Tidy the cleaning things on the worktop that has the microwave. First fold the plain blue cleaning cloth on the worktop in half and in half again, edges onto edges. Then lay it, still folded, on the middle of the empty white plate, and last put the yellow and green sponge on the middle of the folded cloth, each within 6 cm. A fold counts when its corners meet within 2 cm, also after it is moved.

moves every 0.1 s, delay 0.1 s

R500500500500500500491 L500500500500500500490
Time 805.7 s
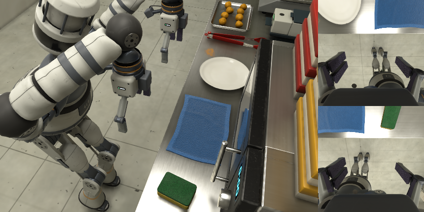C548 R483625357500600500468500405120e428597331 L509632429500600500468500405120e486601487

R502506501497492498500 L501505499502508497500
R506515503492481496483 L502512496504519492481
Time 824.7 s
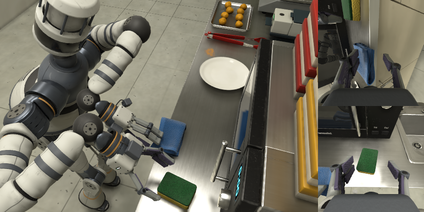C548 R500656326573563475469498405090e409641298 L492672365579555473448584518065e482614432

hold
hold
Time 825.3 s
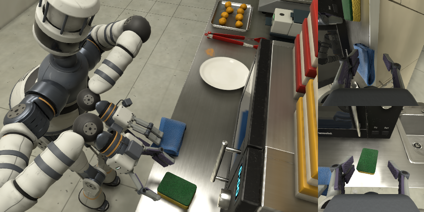C548 R500656326573563475469499405090e409641298 L492672365579555472448584518065e482614433

L520502493
L517500494500500499474
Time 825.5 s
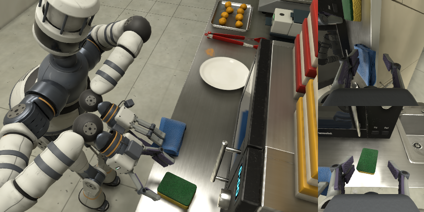C548 R500656326573563475469499405090e409641298 L496672364579555473448584518065e483615433

L508493497
L498488501500500500460
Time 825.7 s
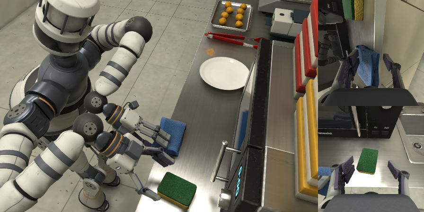C548 R500656326573563475469499405090e409641298 L499672363579554473449584518065e483615433

L494489502500500500460
L497495501500500500460
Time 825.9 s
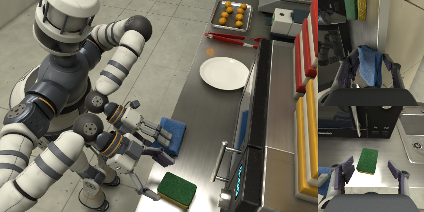C548 R500656326573563475469499405090e409641298 L498670363579555473448584518056e483613434

L499499500500500500460e502502500
L500500500500500500474
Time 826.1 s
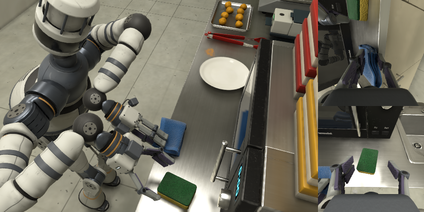C548 R500656326573563475469499405090e409641298 L498669363579554473449584518025e483613434

hold
hold
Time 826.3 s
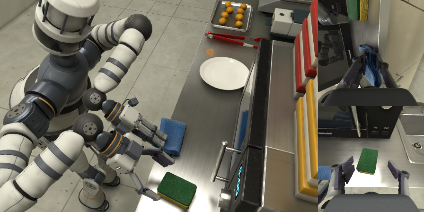C548 R500656326573563475469499405090e409641298 L498669363579555473448584518009e483614434

hold
L501497500499500501500
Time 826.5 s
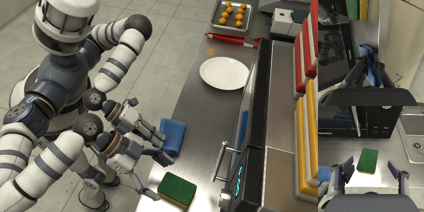C548 R500656326573563475469499405090e409641298 L498669363579555473449584518009e483614434

L505485501495500505500
L509471502491500510500
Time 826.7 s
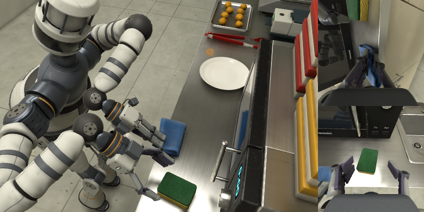C548 R500656326573563475469499405090e409641298 L498667363578556472447583516009e484613436

L513461502487500513500e517492535
L514458502486500515500e518496537
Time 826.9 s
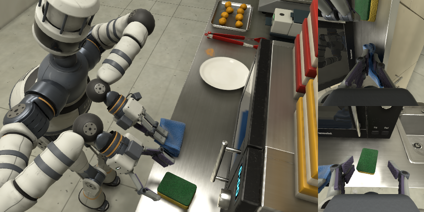C548 R500656326573563475469499405090e409641298 L501660364573560467439579510009e487611443

L515457502484500517500e517499536
L517454503483500518500e515501535
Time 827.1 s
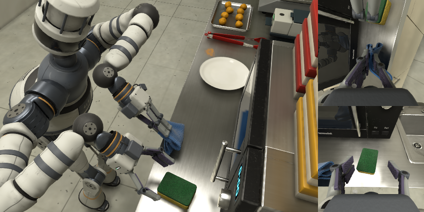C548 R500657326573563475469499405090e409641298 L503651364566564461431572503009e491611449

L518452503482500518500e513502532
L516456503484500517500e510503527
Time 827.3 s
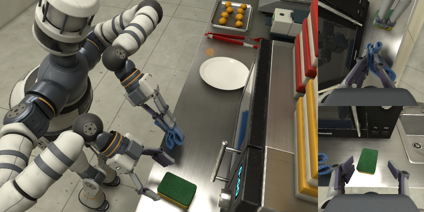C548 R500657326573563475469499405090e409641298 L507642365557567453422563495009e493611456

L511470502489500511500e507504516
L505488501495500505500e503502506
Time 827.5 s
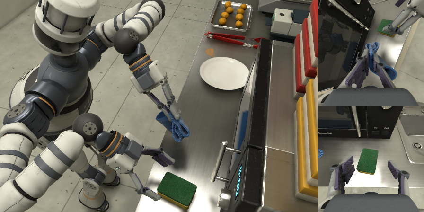C548 R500656326573563475469499405090e409641298 L510635365551568447417554490009e495612460

hold
hold
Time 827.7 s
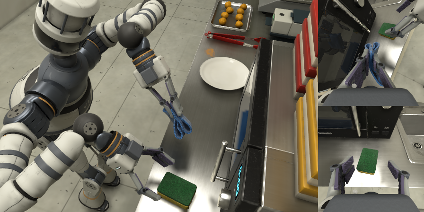C548 R500656326573563475469499405090e409641298 L510634365550568447416554489009e495612460

hold
hold
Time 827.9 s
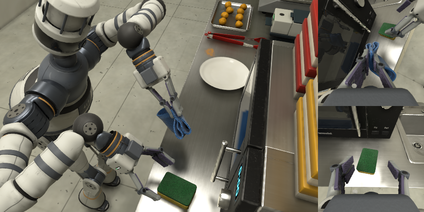C548 R500656326573563475469499405090e409641298 L510634365551568447416554489009e495612460

hold
hold
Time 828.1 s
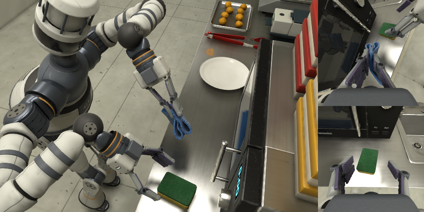C548 R500656326573563475469499405090e409641298 L510634365551568447416554489009e495612460

L500500500499499501500
hold
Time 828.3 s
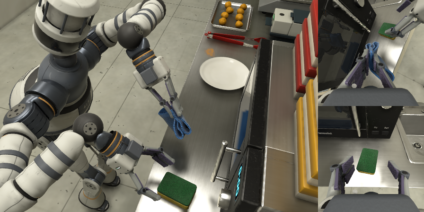C548 R500656326573563475469499405090e409641298 L510634365551568447416554489009e495612460

hold
hold
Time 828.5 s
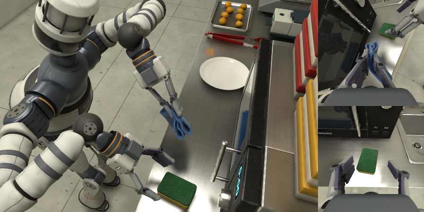C548 R500656326573563475469499405090e409641298 L510634365551568447416553488009e495612460

hold
hold
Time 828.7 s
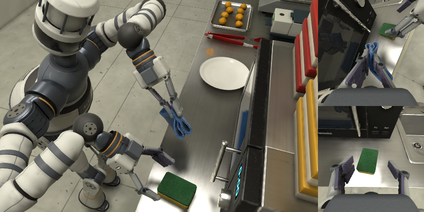C548 R500656326573563475469499405090e409641298 L510634365551568447416553488009e495612460

hold
hold
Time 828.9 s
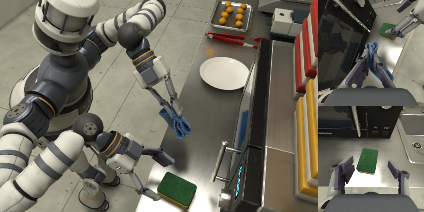C548 R500656326573563475469499405090e409641298 L510634365551568447416553488009e495612460

hold
hold
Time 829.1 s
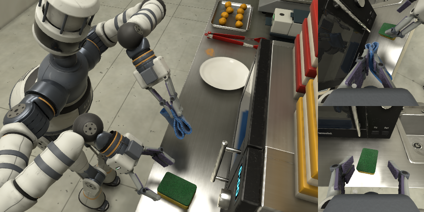C548 R500656326573563475469499405090e409641298 L510634365551568447416553488009e495612460

hold
hold
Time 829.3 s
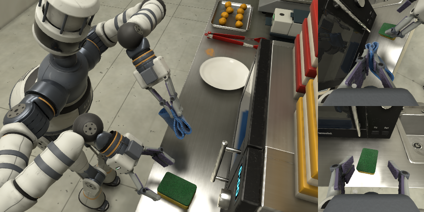C548 R500656326573563475469499405090e409641298 L510634365551568447416553488009e495612460

hold
hold
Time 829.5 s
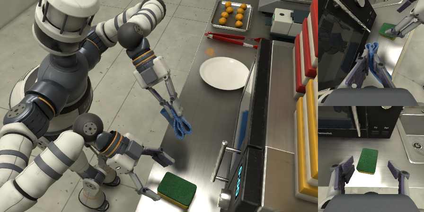C548 R500656326573563475469499405090e409641298 L510634365551568447416553488009e495612460

hold
hold
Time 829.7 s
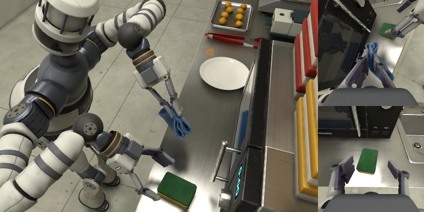C548 R500656326573563475469499405090e409641298 L510634365551568447416553488009e495612460

hold
hold
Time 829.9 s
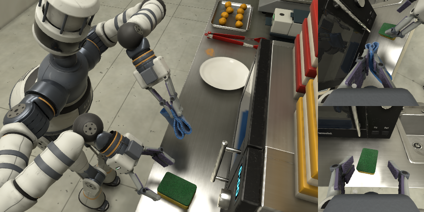C548 R500656326573563475469499405090e409641298 L510634365551568447416553488009e495612460

hold
hold
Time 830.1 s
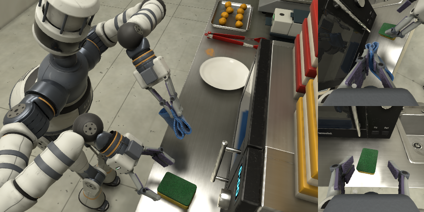C548 R500656326573563475469499405090e409641298 L510634365551568447416553488009e495612460

R503504508500509500500 L511500518500498500500
R506508514500517500497 L523500537499495500500e509506534
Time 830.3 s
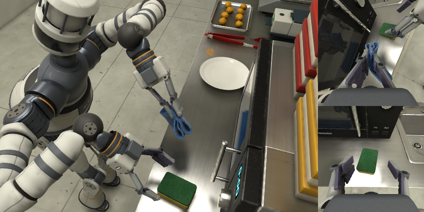C548 R500657326573563473466499406090e411640299 L511634367551568447417554488009e495612462

R508515514500515500500 L531499551499494500500e509507545
R507521505 L531500552499494500500e507509545
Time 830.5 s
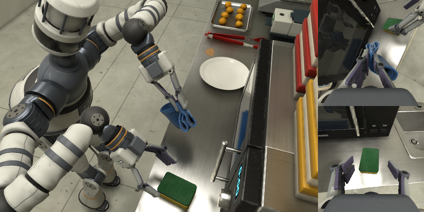C548 R502659330569563464455499411090e419638300 L517634377553567448417554484009e498613471

R506522496500502500500 L530500549500493500500e504510544
R508519494 L530500549500493500500e502511541
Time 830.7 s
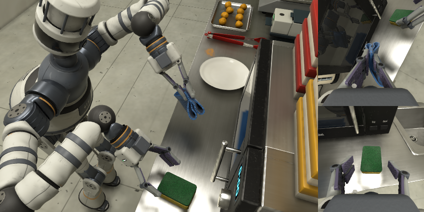C548 R503664329568563463454499411087e420640300 L523634386556566450418554481009e499615480

R510515495 L532500551499493500500e500513541
R510510495500500500477 L531499550499493500500e497512540
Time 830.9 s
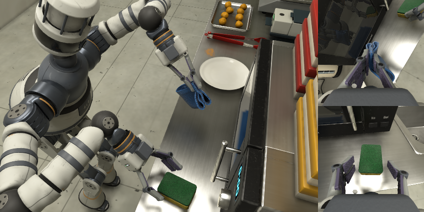C548 R505667328568563463453499412087e421641300 L529634396558566452419554477009e499618488

R506505497 L530500550499493500500e495513539
R502500499500500500474 L530499550500493500500e494513535
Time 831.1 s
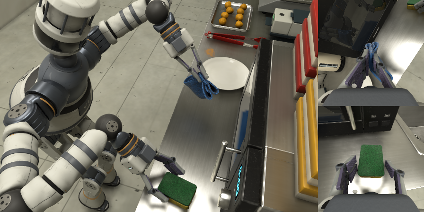C548 R507668327568563463453499412064e421642300 L535634406560566454420554473009e498620495

L530499550499493499500
R500499500 L531500549499493500500
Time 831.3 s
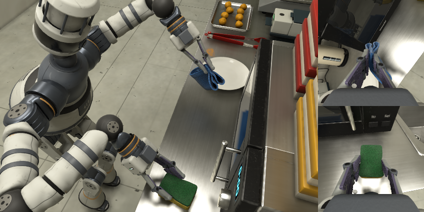C548 R507668327568563463453499412053e421642300 L541634416562565456421554469009e497623502

L531500549499493499500
L530499550499493499500
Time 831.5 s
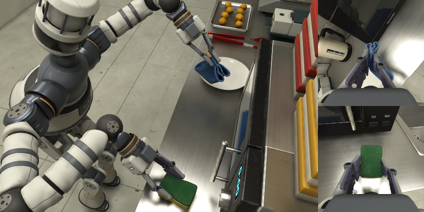C548 R507668327568563463453499412052e421642300 L547634425564565458423554466009e495625508

L530499550499493499500e491514523
L530499550499493500500
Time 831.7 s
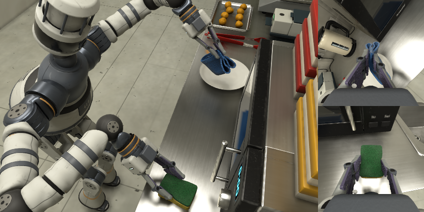C548 R507668327568563463453499412052e421642300 L553634435566564460425554462009e492628513

L531500549499493500500
R499498501 L530499549499493499500
